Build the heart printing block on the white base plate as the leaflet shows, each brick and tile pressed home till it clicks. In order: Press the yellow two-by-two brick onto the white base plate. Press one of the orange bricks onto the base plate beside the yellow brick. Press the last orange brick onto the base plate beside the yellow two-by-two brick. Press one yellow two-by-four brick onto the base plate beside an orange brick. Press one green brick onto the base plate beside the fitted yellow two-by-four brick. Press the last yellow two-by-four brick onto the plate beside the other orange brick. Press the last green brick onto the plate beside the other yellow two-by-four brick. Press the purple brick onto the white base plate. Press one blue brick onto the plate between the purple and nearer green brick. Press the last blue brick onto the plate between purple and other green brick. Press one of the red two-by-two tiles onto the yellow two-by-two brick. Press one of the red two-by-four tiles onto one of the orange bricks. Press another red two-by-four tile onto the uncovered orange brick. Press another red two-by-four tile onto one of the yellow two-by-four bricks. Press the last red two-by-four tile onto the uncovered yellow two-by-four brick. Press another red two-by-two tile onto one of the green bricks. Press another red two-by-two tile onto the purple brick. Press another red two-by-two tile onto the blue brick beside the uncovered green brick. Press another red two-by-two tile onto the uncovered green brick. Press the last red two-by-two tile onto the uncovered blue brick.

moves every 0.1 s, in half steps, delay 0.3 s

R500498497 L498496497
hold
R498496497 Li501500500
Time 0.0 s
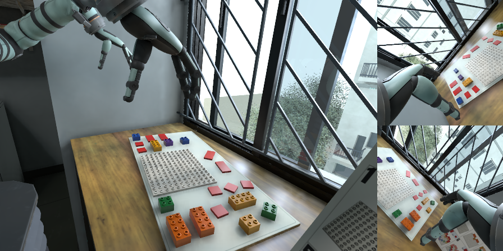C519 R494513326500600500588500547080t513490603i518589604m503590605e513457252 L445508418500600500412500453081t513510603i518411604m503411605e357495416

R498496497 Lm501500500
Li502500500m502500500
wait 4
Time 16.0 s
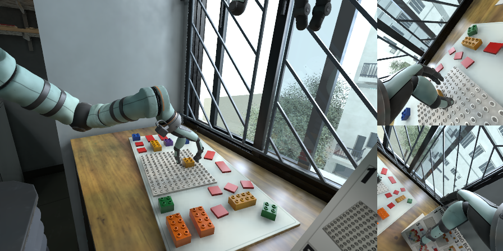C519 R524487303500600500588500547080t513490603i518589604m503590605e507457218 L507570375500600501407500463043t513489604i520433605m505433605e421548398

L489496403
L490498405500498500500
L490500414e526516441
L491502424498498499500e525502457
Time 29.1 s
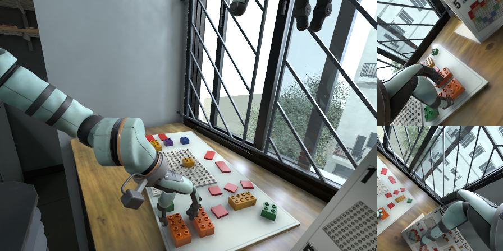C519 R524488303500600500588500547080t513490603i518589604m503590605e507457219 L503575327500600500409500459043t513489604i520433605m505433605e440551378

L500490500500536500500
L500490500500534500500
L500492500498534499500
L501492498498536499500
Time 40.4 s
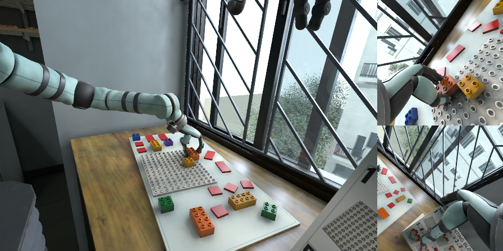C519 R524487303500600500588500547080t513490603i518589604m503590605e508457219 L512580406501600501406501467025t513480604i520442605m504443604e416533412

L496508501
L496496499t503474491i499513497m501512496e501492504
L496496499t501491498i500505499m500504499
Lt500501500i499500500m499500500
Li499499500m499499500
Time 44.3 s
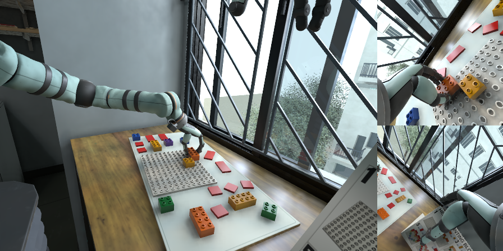C519 R524488304500600500588500547080t513490603i518589604m503590605e507457218 L512578406500600500406500467025t513480604i521442605m506442605e416531413

L498506499
L498510499
L499514498
L498518499
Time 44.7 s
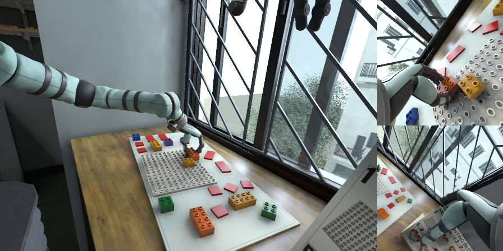C519 R524488304500600500588500547080t513490603i518589604m503590605e507457219 L512579406500600500406500467025t513480604i521442605m506442605e416532412

L498524499
L498524499
hold
L496520499
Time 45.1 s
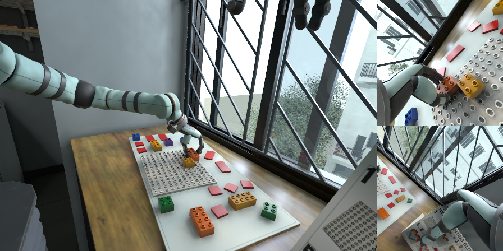C519 R524487303500600500588500547080t513490603i518589604m503590605e508457219 L512580406500600501406501467025t513480604i521442605m506442604e416532412

hold
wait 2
L496506499t502482495i499509498m500508498
L496496499t500499500i500501500m500501500
L496496499t500501500i500499500m500499500
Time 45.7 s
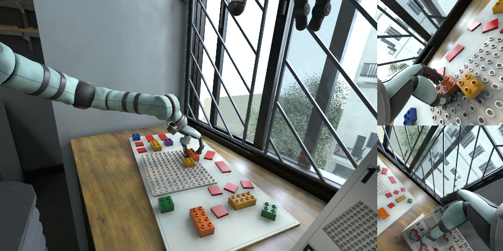C519 R524488303500600500588500547080t513490603i518589604m503590605e508457219 L512580406501600501406501466025t512480604i520442605m505443604e416533412

L497496497t500501500i500499500m500499500
L497494497t500501500i500498500m500498500
L496488499i500499500m500499500
L498470499t500507499i500493500m500493500
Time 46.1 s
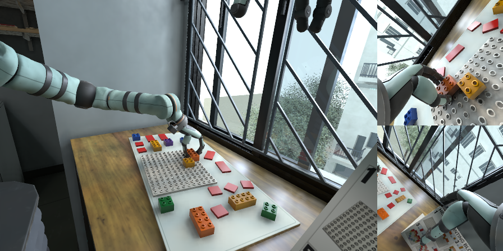C519 R525488304500600500588500547080t513490603i518589604m503590605e507457219 L512580406500600500406500467030t513483605i521440605m506441604e416532412

L500452492500498500500t500507500i499490500m500490500
L502454459t500504500i499493500m500493500
L503466426500498500500i500499500m500499500
L505480406500498500500i500502500
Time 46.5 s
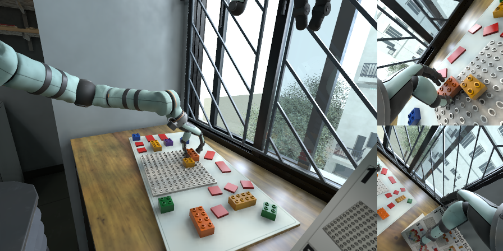C519 R524487304500600500588500547080t513490603i518589604m503590605e507457218 L512576406500600500406500466038t512487604i521436605m506436605e416531413

L506492395500498500500m500501501
L504498393500498500500
L504498393500498500500
L504498393500498500500
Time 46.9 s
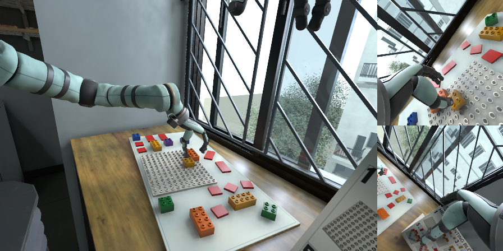C519 R524488303500600500588500547080t513490603i518589604m503590605e507457219 L513570386500600501406500465044t512489604i520433605m506433605e423532410

L506496393500498500500e553512453
L506496395500498500500
L505498397498498501500
L504500403498498501500
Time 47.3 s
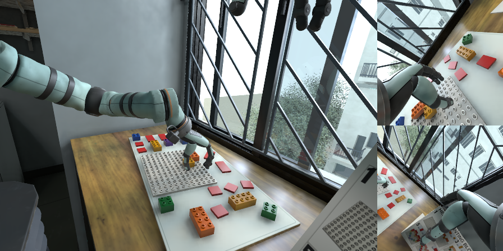C519 R524488303500600500588500547080t513490603i518589604m503590605e507457219 L514570366500600501407501463044t512489604i520433605m506432606e431535403

L504500409500498500500
L501504425
L500512444500498500500
L499518468
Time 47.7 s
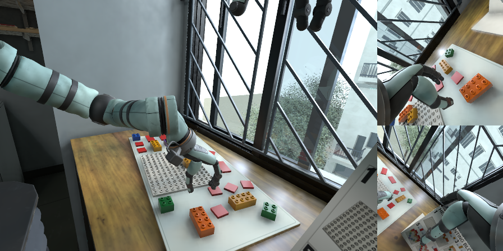C519 R524488303500600500588500547080t513490603i518589604m503590605e507457219 L516570341500600500408500461044t512489604i520433605m506432606e444539387

L498520487
L497512497
L498504501
hold
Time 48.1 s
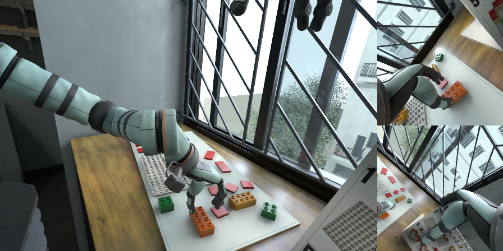C519 R524488303500600500588500547080t513490603i518589604m503590605e507457219 L516573333499600500408500460044t512489604i520433605m506432606e447541381

L498498501
hold
hold
hold
hold
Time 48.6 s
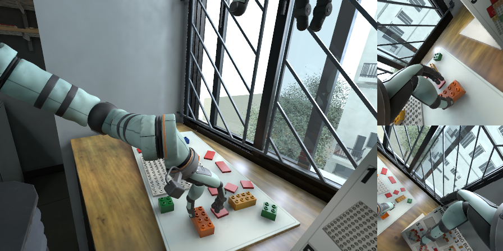C519 R524488303500600500588500547080t513490603i518589604m503590605e507457218 L516575333500600500408500460044t512489604i520433605m506432606e446542380

L497496503
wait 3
L494512500501506498500
L490524499501510498500t500497500i500503500m500503500
L492522500500508500500t500495500i500505500m500506500e493500510
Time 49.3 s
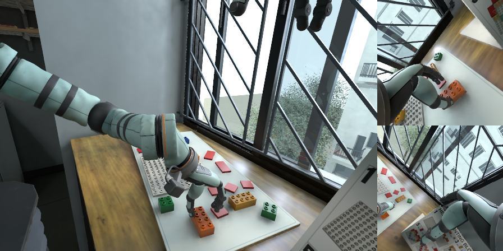C519 R524488303500600500588500547080t513490603i518589604m503590605e507457218 L516575333500600500408500460044t512489604i520433605m506432606e446542381

L496518501i500505500
Lt500496500i500505500m500505500
Lt500496500
Lt500498500i500501500m500502499
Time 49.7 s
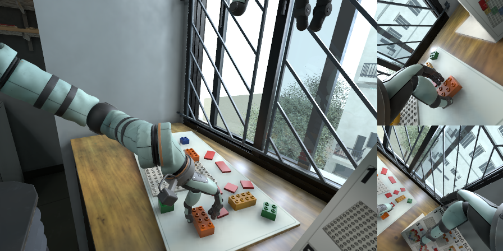C519 R524488303500600500588500547080t513490603i518589604m503590605e507457218 L515580333500600501406500465037t513486604i520436605m506437606e445542382

L498498501t501487498i499506499m499507498
Lt502476493i499512497m499512496
Lt502475492i499513497m499513496
Lt502479494i499511498m500511497
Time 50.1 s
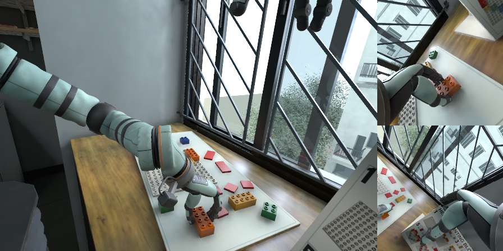C519 R524488303500600500588500547080t513490603i518589604m503590605e507457218 L515581333500600501406500465028t513482604i520440605m505441605e444543382

Lt501485496i499508498m500509497
Lt500489497i499506498m500507498
Lt500492498i499505499m500505499
Lt500494499i500503500m500504499
Lt500495499i500502500m500503499
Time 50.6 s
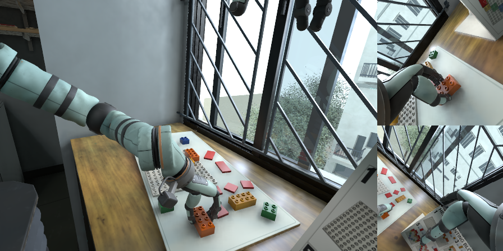C519 R524488303500600500588500547080t513490603i518589604m503590605e507457218 L515581333500600501406500465027t513481604i520442605m505442605e444543382

L498494499t500497500i500502500m500502500
L498474499t500498500i500501500
L498454506t500494499i500502499m500503499
L501452532t501483496i499507498m499508497
L504458557t503472490i498513496m499513494
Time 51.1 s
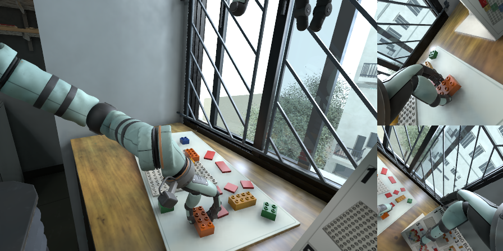C519 R524488303500600500588500547080t513490603i518589604m503590605e507457218 L515580333500600501406500465029t512482605i520441606m506441606e445542382

L505474581500502500500t504466486i498517495m499517493
L508488594
L509496598
L509496598500502500500m499517493e467476549
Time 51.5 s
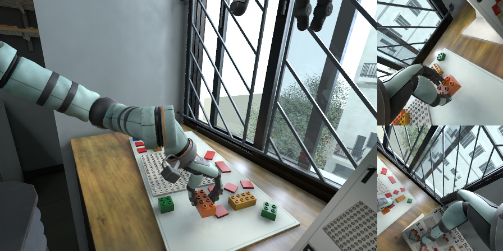C519 R524488303500600500588500547080t513490603i518589604m503590605e507457218 L517571342500600501406500466026t513480604i520442605m505442605e442538390

L509496598i497518494e468476545
L509496597e470480537
L509502590
L507506577500502500500
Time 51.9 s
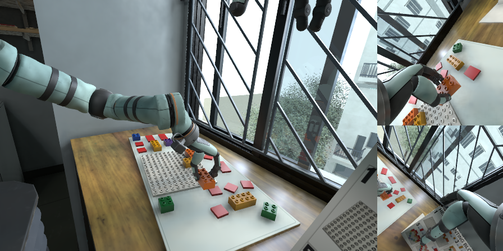C519 R524488303500600500588500547080t513490603i518589604m503590605e507457218 L519571361500600500406500467025t513480604i520442605m505442605e437535398

L503518555
L501528532
L500528513501500498500
L499522502
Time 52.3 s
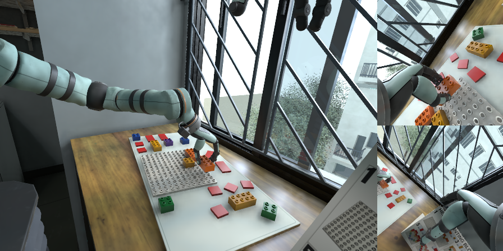C519 R524488304500600500588500547080t513490603i518589604m503590605e507457218 L521572382500600500405500468025t513480604i519442605m504442605e430531406

L498512499
Lt502468486i499518494
L496500499
hold
